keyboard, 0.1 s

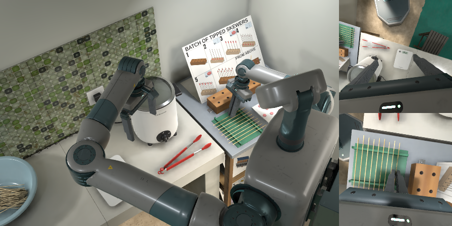R 184 1491 1344, -22 97 -14, -53 0 84, 7. L -182 1107 971, 0 100 0, -53 0 -85, 128. Base. Camera 1518, -6 74 68, 100 8 0

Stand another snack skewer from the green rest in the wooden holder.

R> f1 z2
